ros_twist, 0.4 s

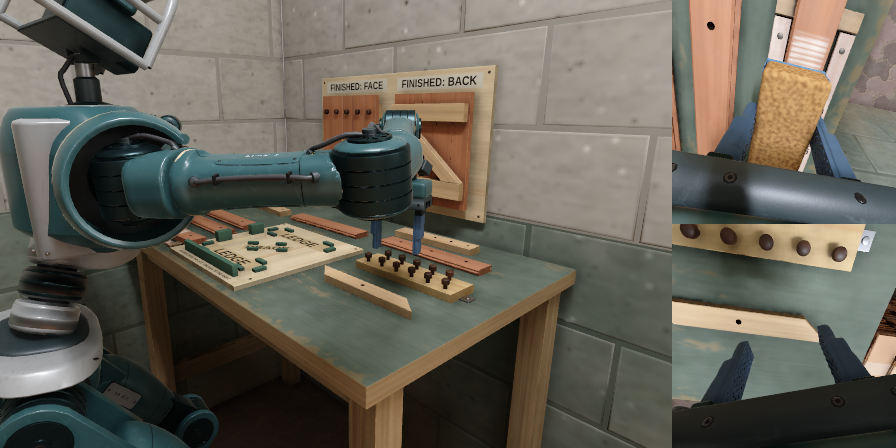R 475 -249 113, 0 0 -100, 49 -87 0, 66. L 247 452 100, 0 1 -100, -99 -13 0, 51. Base. Camera -38 -853 361, 52 82 -26, 84 -54 -1

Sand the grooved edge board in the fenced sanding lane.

right_twist: {linear: {x: 0.000, y: 0.000, z: 0.000}, angular: {x: 0.00, y: 0.00, z: 0.00}}
right_gripper: {position: 0.066}
left_twist: {linear: {x: 0.000, y: 0.000, z: 0.000}, angular: {x: 0.00, y: 0.00, z: 0.00}}
left_gripper: {position: 0.041}
cmd_vel: {linear: {x: -0.012, y: -0.012}, angular: {z: 0.032}}
